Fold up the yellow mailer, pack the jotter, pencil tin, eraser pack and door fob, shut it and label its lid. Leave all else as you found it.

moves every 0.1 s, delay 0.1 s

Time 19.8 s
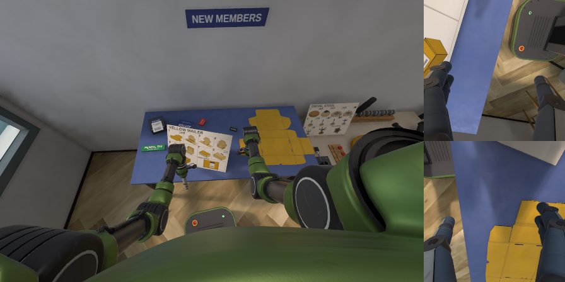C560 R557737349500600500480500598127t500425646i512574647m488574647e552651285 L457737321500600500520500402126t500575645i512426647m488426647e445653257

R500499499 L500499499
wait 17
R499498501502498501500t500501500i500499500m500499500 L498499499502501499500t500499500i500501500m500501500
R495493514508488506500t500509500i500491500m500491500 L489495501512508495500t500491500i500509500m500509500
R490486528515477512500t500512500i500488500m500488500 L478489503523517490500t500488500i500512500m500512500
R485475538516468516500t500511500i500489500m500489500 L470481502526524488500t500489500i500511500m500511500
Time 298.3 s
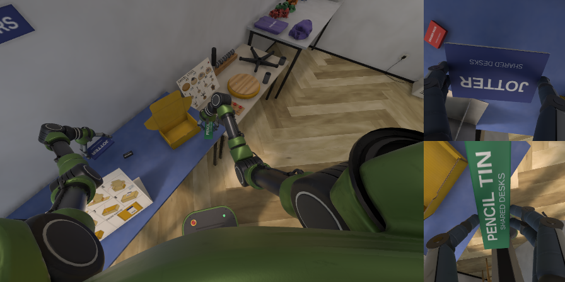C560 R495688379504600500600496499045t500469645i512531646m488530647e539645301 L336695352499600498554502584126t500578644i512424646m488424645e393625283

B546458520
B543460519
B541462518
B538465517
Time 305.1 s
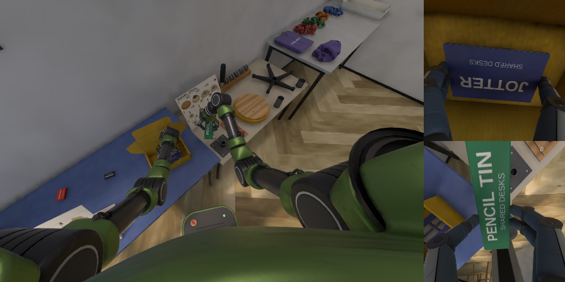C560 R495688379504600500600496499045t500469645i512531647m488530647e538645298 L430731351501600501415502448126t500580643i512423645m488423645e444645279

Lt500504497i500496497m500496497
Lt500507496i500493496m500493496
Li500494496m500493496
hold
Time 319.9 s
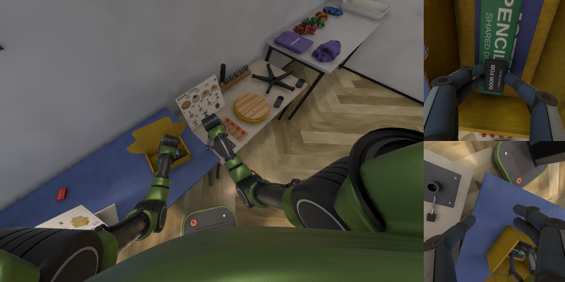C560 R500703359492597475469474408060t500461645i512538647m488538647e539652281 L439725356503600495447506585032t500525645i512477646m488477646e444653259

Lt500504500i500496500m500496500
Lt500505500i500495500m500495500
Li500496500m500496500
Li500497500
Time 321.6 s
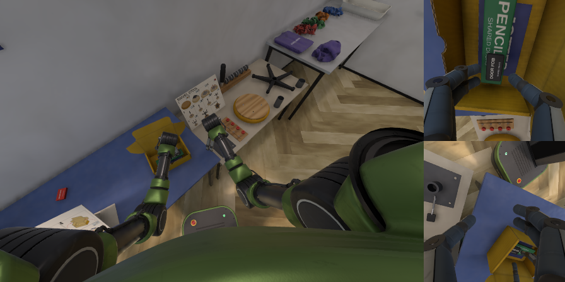C560 R500703359492597475469474408060t500461645i512538647m488538647e539652280 L439714356501600499447502585044t500531645i512470646m488470646e444653256

L474479453498476493500
L462492438492466487500
L456496435490463484500
L454496435490461483500
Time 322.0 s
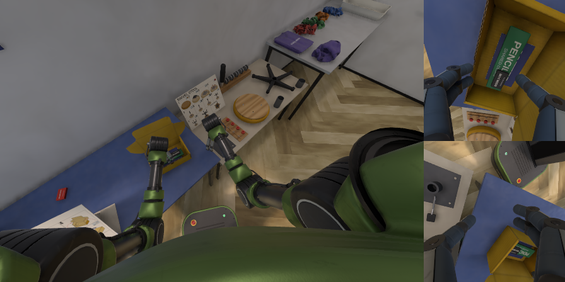C560 R500703359492597475469474408060t500461645i512538647m488538647e539652281 L428706337513599498422512561069t500544645i512458646m488458646e443655242

L453496436490461482500
L453496436491461482500
L453496436492461482500
L453497435493461482500
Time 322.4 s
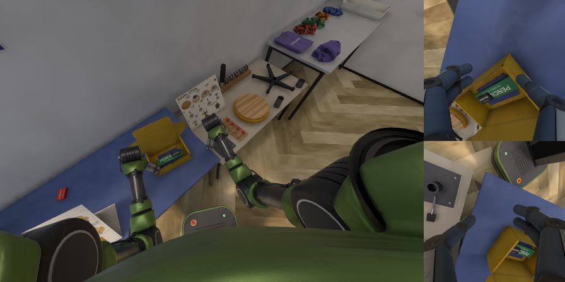C560 R500703360492597475469474408060t500461645i512538647m488538647e539652281 L412704314536593500408536516069t500544645i512458646m488457646e444655234

L456497438494463483500
L469498457496474489500
L485499478498487495500
hold
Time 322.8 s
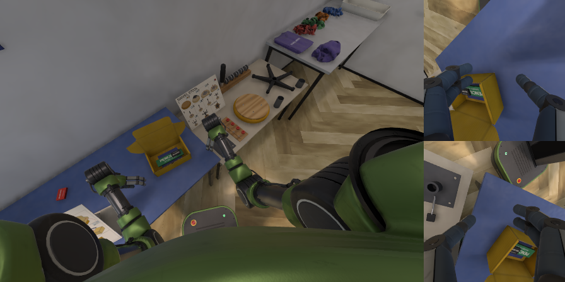C560 R500703360492597475469474408060t500461645i512538647m488538647e540652281 L400703299549586511415550483069t500544645i512458646m488457646e446655233

hold
hold
L501498499
R500494499e500495500 L500494499e499495501
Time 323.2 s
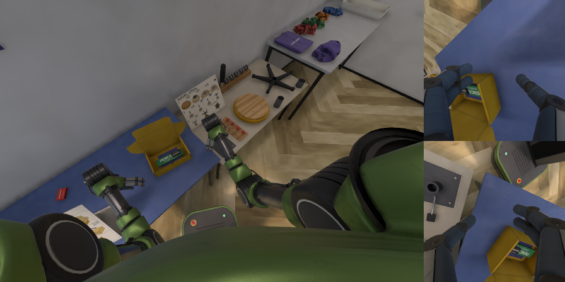C560 R500703360492597475469474408060t500461645i512538647m488538647e539652281 L400703298549587510415550482069t500544645i512458646m488457646e446655232

R500486499e500486500 L500486499e499486501
R500477499e500478501 L500478500e499478501
R501473499e500474501 L501473499e499475501
R501474499e500475500 L501474499e499475501
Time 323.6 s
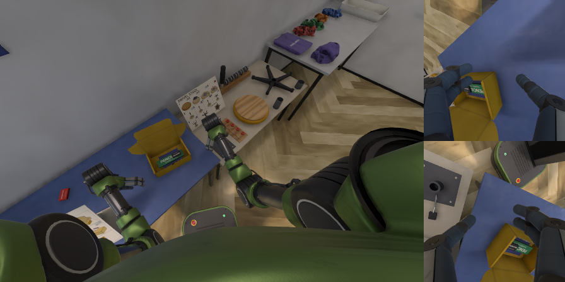C560 R500703360492597475469474408060t500461645i512538647m488538647e539652281 L400703298549587510415550482069t500544645i512458646m488457646e446655233

R501480499e500478500 L501480499e500478500
R501489499 L501489499
hold
hold
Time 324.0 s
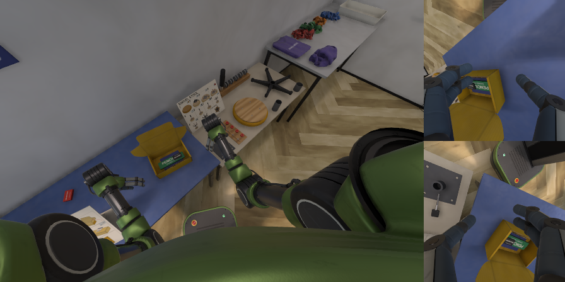C560 R500703360492597475469474408060t500461645i512538647m488538647e539652281 L400703298549587510415550482069t500544645i512458646m488457646e446655233

hold
hold
B499500499
B496503494
B490508485
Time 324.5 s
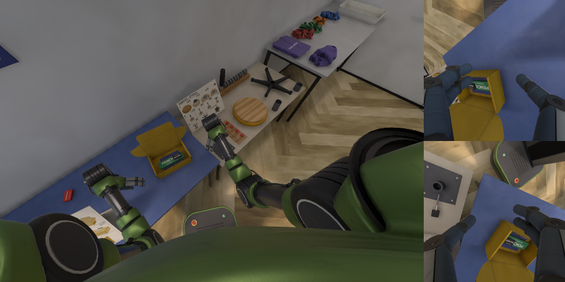C560 R500703359492597475469474408060t500461645i512538647m488538647e539652280 L400703298549587510415550482069t500544645i512458646m488457646e446655232

B482515474
B475521464
B469526455
B464530446
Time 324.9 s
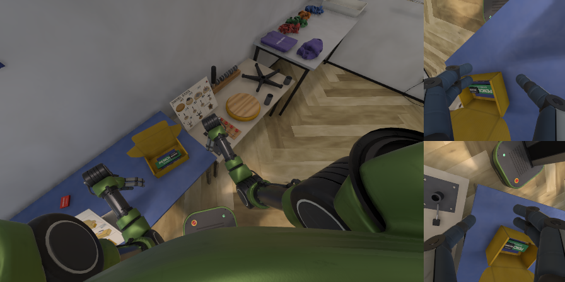C561 R500703358492596475470474408060t500461645i512538647m488538647e539652282 L400703297549587510415550482069t500544645i512458646m488457646e447655232

B460535439
B456539433
B453542427
B450544423
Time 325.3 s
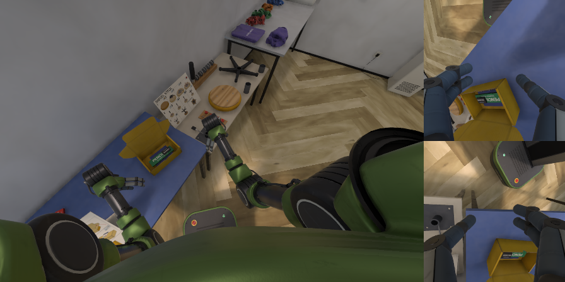C560 R500703359492596475470474408060t500461645i512538647m488538647e539652285 L400703298549587510415550482069t500544645i512458646m488457646e447655234

B449546421
B448547420
B449547420
B450545422
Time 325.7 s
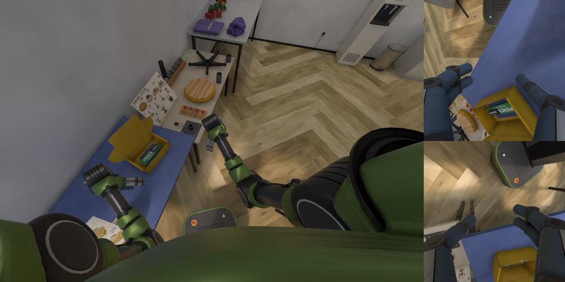C560 R500703360492597475470474408060t500461645i512538647m488538647e539652282 L400703298549587510415550482069t500544645i512458646m488457646e446655233

B452543426
B454541430
B458537435
B462533442
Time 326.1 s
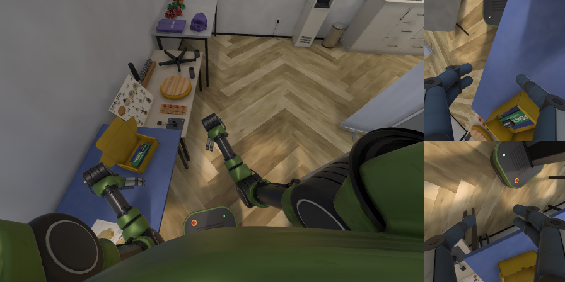C560 R500703360492597475469474408060t500461645i512538647m488538647e539652282 L400703299549587510415550482069t500544645i512458646m488457646e446655233

B467528451
B473523459
B479517469
B486511479
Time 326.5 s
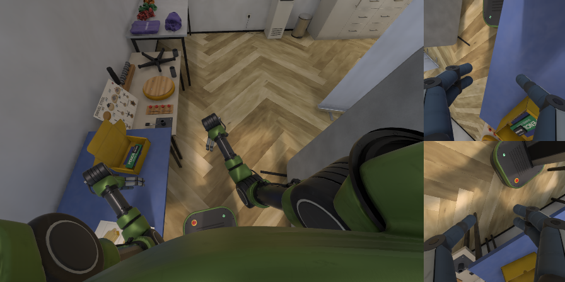C560 R500703360492597476469474408060t500461645i512538647m488538647e540652282 L400703299549587510415550483069t500544645i512458646m488457646e447655234

B493505489
hold
hold
hold
